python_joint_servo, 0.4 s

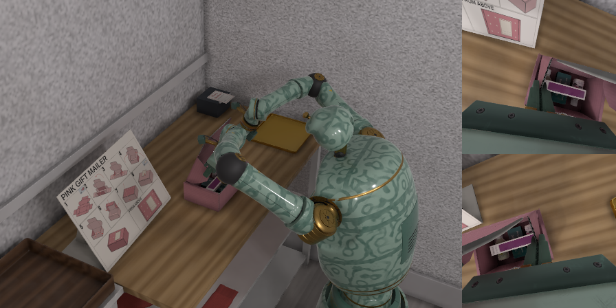R joints 132 30 -97 106 113 -99 112, 602 -106 951, 48 -1 -88, -7 -100 -2, 2. L joints 150 23 -120 106 115 -74 104, 601 91 947, 48 0 -88, 6 -100 3, 2. Torso joints 147. Base. Camera -322 1626 2276, 39 -72 -57, -88 -48 1
right.servo_j([2.296, 0.527, -1.693, 1.849, 1.968, -1.735, 1.947])
right.gripper.move(0.002)
left.servo_j([2.610, 0.393, -2.092, 1.848, 2.006, -1.299, 1.823])
left.gripper.move(0.002)
torso.move(0.147)
base.move(0.000, 0.000, 0.000)

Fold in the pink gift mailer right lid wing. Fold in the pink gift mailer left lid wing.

right.servo_j([2.203, 0.566, -1.846, 2.260, 1.340, -1.811, 2.460])
right.gripper.move(0.000)
left.servo_j([2.498, 0.392, -2.153, 2.245, 1.302, -1.513, 2.589])
left.gripper.move(0.000)
